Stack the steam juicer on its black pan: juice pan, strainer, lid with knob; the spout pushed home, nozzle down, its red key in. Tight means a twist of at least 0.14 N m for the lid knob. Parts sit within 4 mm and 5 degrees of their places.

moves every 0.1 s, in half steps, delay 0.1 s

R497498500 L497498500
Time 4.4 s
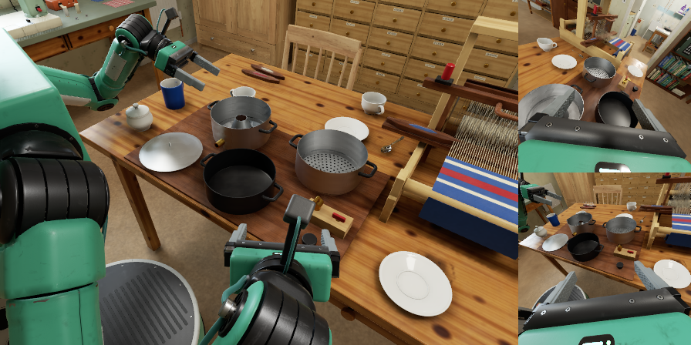C543 R512596321511551585599497489110e453636241 L471595442587544476480486403110e365634491

R497494500 L497494500
R497482500e502484499 L497482500e500484500
R497466500e500466500 L497466500e499468498
R497454500e502456499 L497454500e500458500
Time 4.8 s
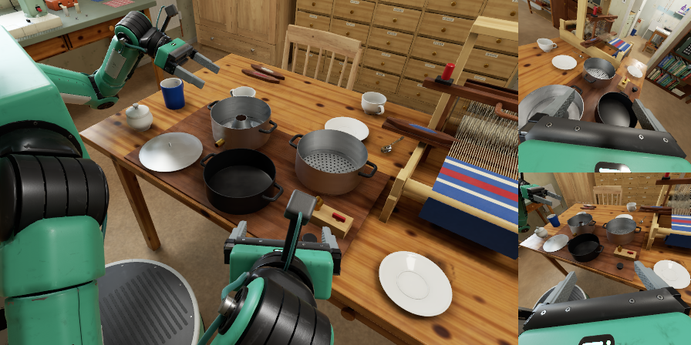C543 R512593321510551585599497489110e453632241 L471591442587544476480486403110e365630492

R497446500e509452498 L497446500e505452504
R497448500e509454498 L497448500e504454502
R497454500e503456500 L497456500e500458500
R496458501e500460500 L497460500e497460500
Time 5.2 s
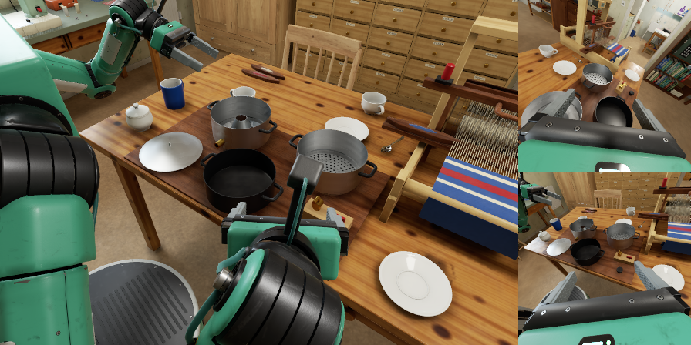C543 R512582321510552585599497489110e454622241 L471581442587544476480486403110e366620492

R496458501e500458500 L496458501e497460500
R497456500e502458499 L496456501e500460500
R497460500e500460500 L497460500e499462498
R497468500e494464502 L497468500e495466496
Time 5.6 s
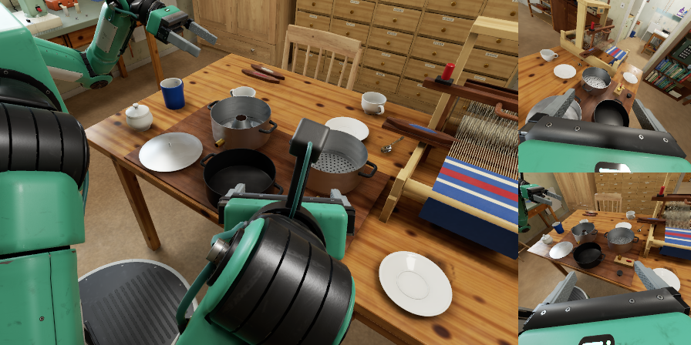C543 R512573321510552585599497489110e454613241 L471572442587544476480486403110e366611492

R496480501e491474502 L497480500e492476496
hold
hold
hold
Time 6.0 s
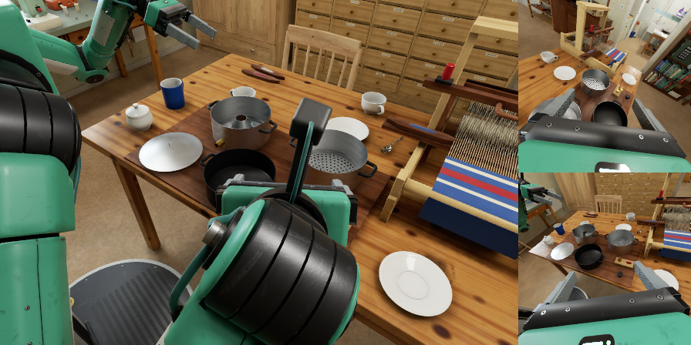C543 R512571321510552585599497489110e452610241 L471570442586544476480486403110e365609491

hold
hold
B499498501
B496491502
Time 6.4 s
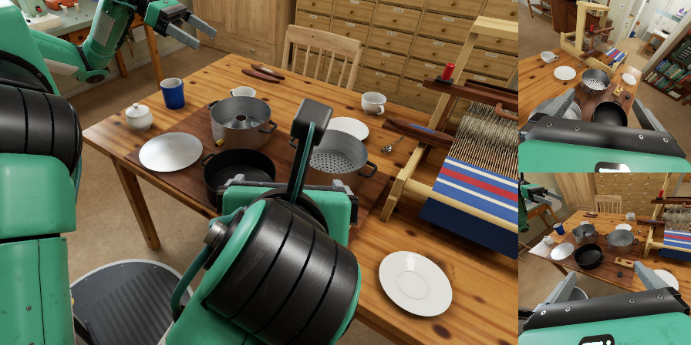C543 R512571321510552585599497490110e453610241 L471570442587544476480486403110e365609491

R499498498 B491480505
B486470507
B483462509
B480454511
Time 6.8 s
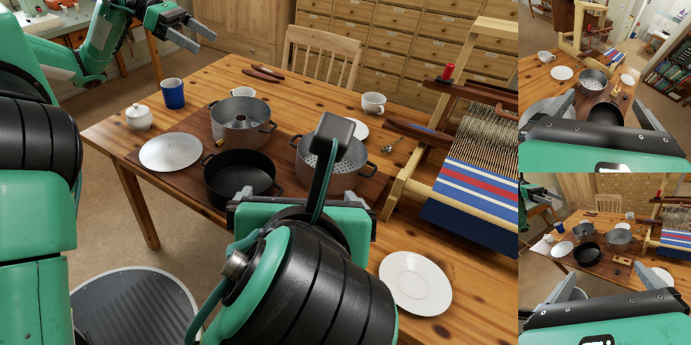C543 R516571312509552585600497491110e459610230 L473570431587544477482486403110e366609478

B477447513
B475444514
B474442514
B473440515
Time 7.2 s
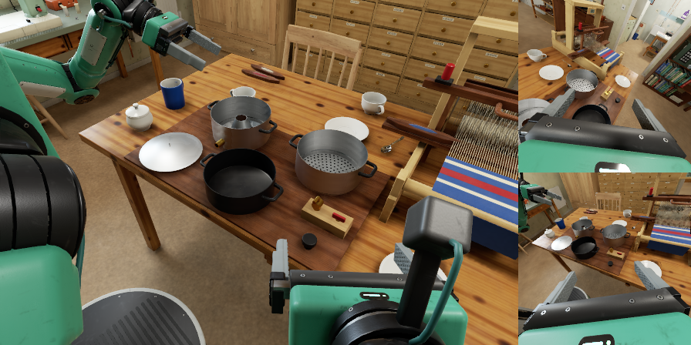C543 R527571292505551586600497496110e473610208 L478570410588544481486486402110e370609453

B474441515
B475444514
B477448512
B480454511
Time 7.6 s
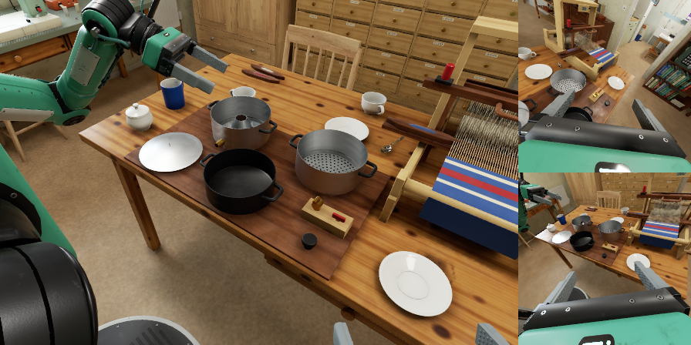C543 R539571273501551586600497500110e488610187 L485570388589544485490486401110e374609427

B484463509
B487472507
B491481505
hold
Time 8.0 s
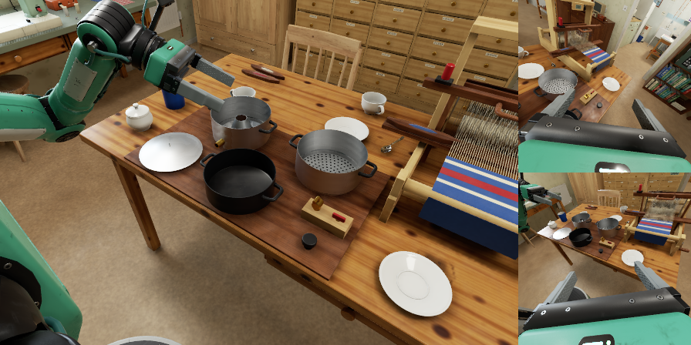C543 R545571263499551586600497502110e496610176 L489570377589544487492486401110e377609413

hold
hold
hold
hold
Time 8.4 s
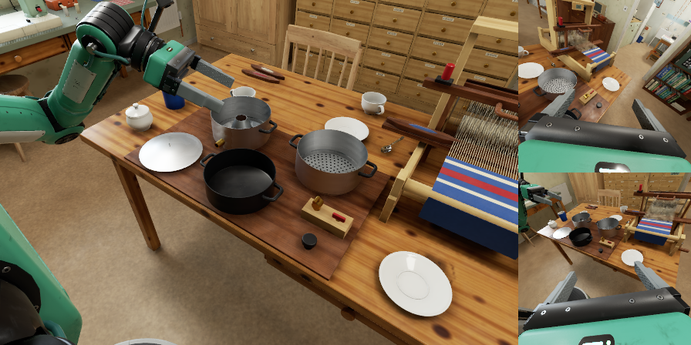C543 R544571264500552586600497502110e496610176 L488570378589544487492486401110e377609413

R497510512501502502460 L496502505500498500460
R492520539500504503460 L490510520498494501460
R490534563501506504460 L484520535497492502460
R490548580502506506460 L481524545495490504460
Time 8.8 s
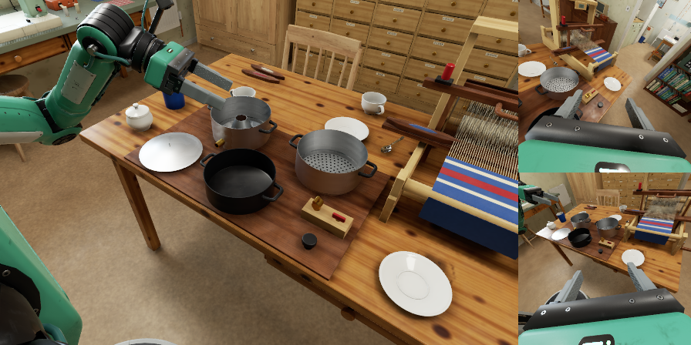C543 R544576271501551586600500499066e496611176 L487572381589545490496485401068e373609412

R491554587502506506460 L481528552495486504460
R490556590502506506474 L479532559495484506472
R489556591502508506500 L476534561495486506500
R489554594502508506500 L476534564495486506500
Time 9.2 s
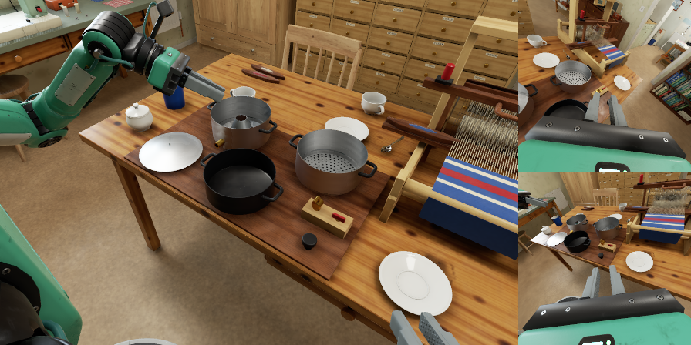C543 R543589291502550586600505495019e499612178 L483579394588548497507481402018e363610411

R487550595501508504500 L474536562494484505500
R485548596501508504500 L476534561495484504500
R485546596499508506500 L476534561496484505500
R484544598499508506500 L477534563495484506500
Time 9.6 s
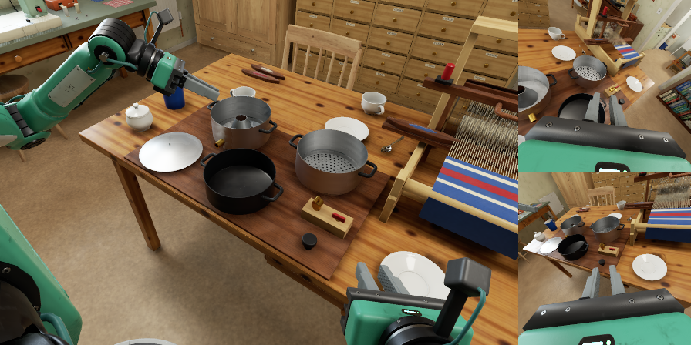C543 R540600312505550586599509489019e511612185 L478587407585552505519478404018e354611409

R482542599499508506500e556534580 L477534563494484505500
R482538599498508507500e541554600 L476536561494484505500
R482536599498508507500 L474534562496484505500
R481534600498508507500 L476534561496486505500
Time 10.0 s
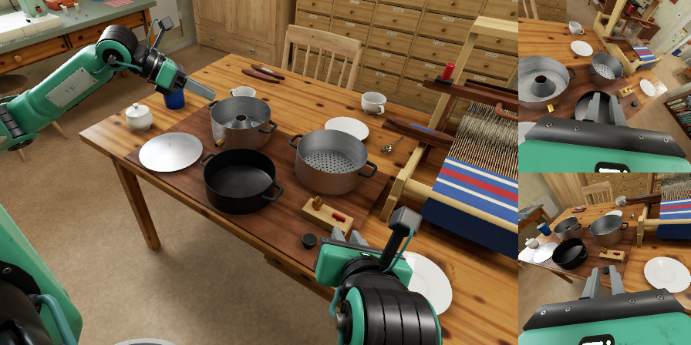C543 R537609334508551585598513483019e521622205 L474595422582555513531475409018e347610408

R479532601496508505500 L478534560495486506500
R477530603495510506500 L478534560495484506500
R476526604495510506500 L476534561495484504500
R475524602495508506500 L475534559495486504500
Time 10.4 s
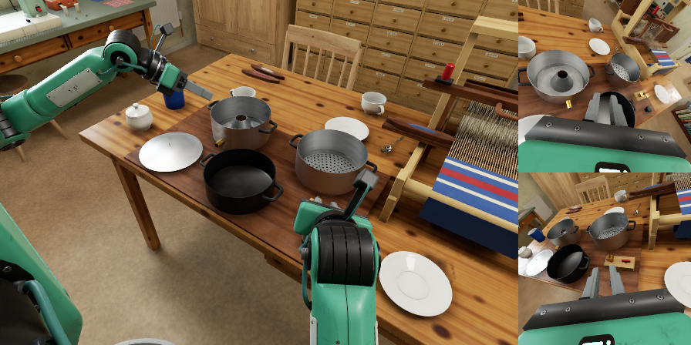C543 R532616357511555583596517476019e520634232 L469603435578559519542472414018e344610406

R473524601495508506500 L476534558495486506500
R473522601495510506500 L478534560495484506500
R473520601495510506500 L480534560496484505500
R472520602493510508500 L478536560496486505500
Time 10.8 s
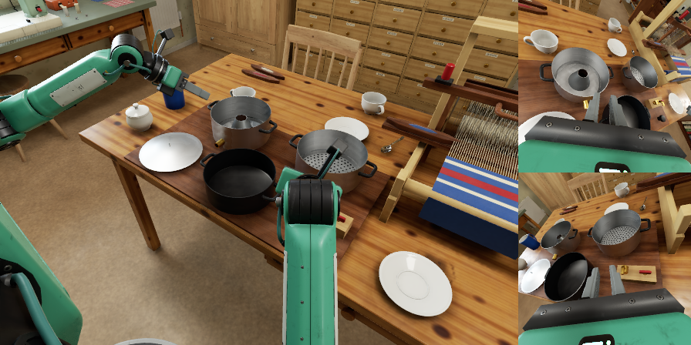C543 R527622379514559580593520469019e514639257 L464611449573564525553471420018e342610406

R472518602493510508500 L479536559495486504500
R473516601493510508500 L479534559495486504500
R472516599493508508500e503470593 L481534557496486505500
R472516599493508508500e537450585 L481534557496484505500
